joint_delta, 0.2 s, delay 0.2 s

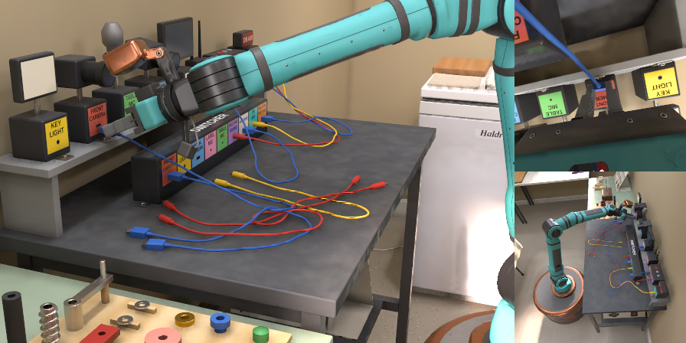R joints -34 9 98 -72 34 86, 832 369 152, 91 -4 -41, 4 100 0, 20. Camera 211 1380 463, 31 -89 -32, -94 -33 1

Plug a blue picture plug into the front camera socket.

R503503491510499487496
